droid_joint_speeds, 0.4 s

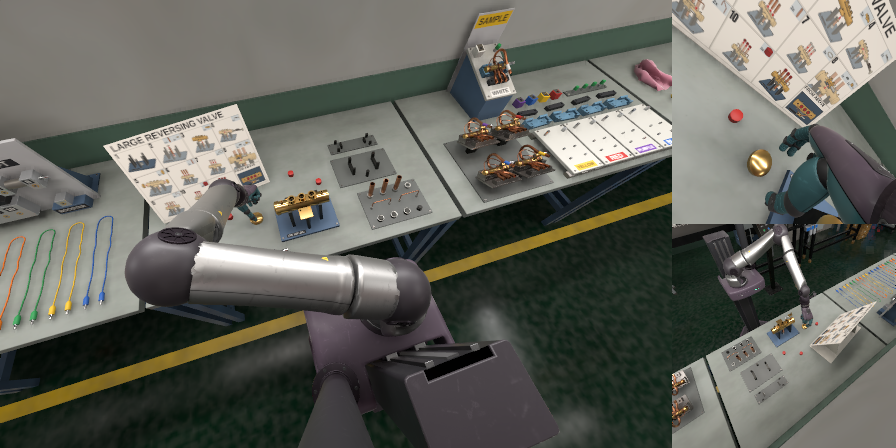R joints -72 67 -49 92 44 25 9, 512 282 68, -16 -18 -97, 99 1 -17, 60, tips 15 9 124, 24 84 125, 6 85 125, -10 40 66, -22 39 59. Torso joints 813. Base. Camera 2 138 822, 44 -14 -89, -30 -95 0

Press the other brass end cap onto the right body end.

[-0.10, 0.12, 0.06, 0.15, 0.30, -0.47, 0.33, 0.37, 0.000, 0.000, 0.000, 0.000, 0.000, 0.000, 0.000, 0.000, 0.000, 0.000, 0.000, 0.000, 0.000, 0.000, 0.000, 0.000, 0.000, 0.000, 0.000]
